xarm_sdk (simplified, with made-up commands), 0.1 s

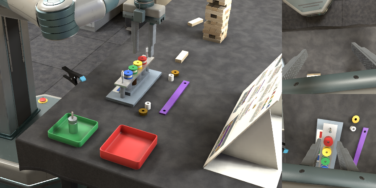R 567 -167 111, 1 0 -100, 100 -10 1, 45. L 455 147 151, 0 0 -100, 0 100 0, 128. Camera 1017 -1491 843, -27 79 -54, 94 34 2
right.set_servo_cartesian([566.9, -167.1, 111.4, 179.6, -0.2, 84.5])
right.set_gripper_position(297)
left.set_servo_cartesian([454.9, 147.1, 151.0, 180.0, -0.1, -180.0])
left.set_gripper_position(850)

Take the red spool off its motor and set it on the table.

right.set_servo_cartesian([564.6, -167.3, 110.4, 180.0, -0.2, 84.5])
left.set_servo_cartesian([454.8, 147.1, 151.0, 179.9, -0.1, -180.0])
